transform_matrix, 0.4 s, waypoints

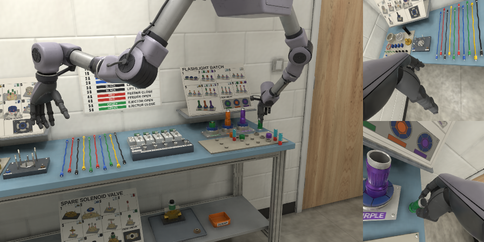R 217 -622 918, 0 1 -100, 50 -87 -1, 12, tips 14 25 124, 22 60 126, 5 44 72, -11 40 64, -27 38 57. L 492 451 1140, -37 -5 -93, -93 -7 37, 96, tips 15 12 123, 26 -105 124, 5 -106 125, -16 -106 122, -40 -102 103. Base. Camera -441 945 1402, 60 -75 -28, -79 -61 -3
right matrix: 0.868 0.497 -0.002 0.217 0.497 -0.868 0.009 -0.622 0.003 -0.008 -1.000 0.918; gripper: 0.012; thumb: 0.014 0.025 0.124; index: 0.022 0.060 0.126; middle: 0.005 0.044 0.072; ring: -0.011 0.040 0.064; little: -0.027 0.038 0.057
left matrix: 0.086 -0.926 -0.367 0.492 -0.996 -0.074 -0.047 0.451 0.017 0.369 -0.929 1.140; gripper: 0.096; thumb: 0.015 0.012 0.123; index: 0.026 -0.105 0.124; middle: 0.005 -0.106 0.125; ring: -0.016 -0.106 0.122; little: -0.040 -0.102 0.103
base: 0.000 0.000 0.000

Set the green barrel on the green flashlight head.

right matrix: 0.726 0.687 -0.003 0.217 0.687 -0.726 0.004 -0.564 0.001 -0.005 -1.000 0.953; gripper: 0.000; thumb: 0.016 0.037 0.122; index: 0.021 0.049 0.122; middle: 0.005 0.044 0.068; ring: -0.011 0.040 0.060; little: -0.027 0.038 0.054
